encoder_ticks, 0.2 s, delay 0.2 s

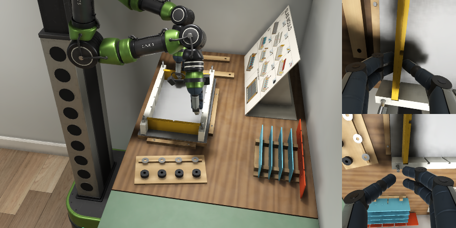R joints -4 -12 118 -37 -97 -98, 403 -259 1016, 9 6 -99, -11 99 5, 10, tips 0 -14 143, 12 14 145, -12 13 145. L joints -25 -22 110 32 -75 109, 296 73 918, 1 10 -100, -1 -100 -10, 11, tips 0 14 145, 12 -14 146, -12 -14 146. Torso joints 816. Base. Camera 496 -1257 1833, -14 75 -64, 98 17 0
2006,1907,3395,1624,944,932,10,0,-14,143,12,14,145,-12,13,145,1766,1801,3299,2413,1195,3289,11,0,14,145,12,-14,146,-12,-14,146,816,0,0,2048

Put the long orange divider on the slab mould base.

1965,2069,3200,1633,1148,720,14,0,-17,145,12,15,147,-12,16,146,1826,1783,3422,2401,1127,3338,22,0,20,145,12,-19,146,-12,-19,146,816,0,0,2048
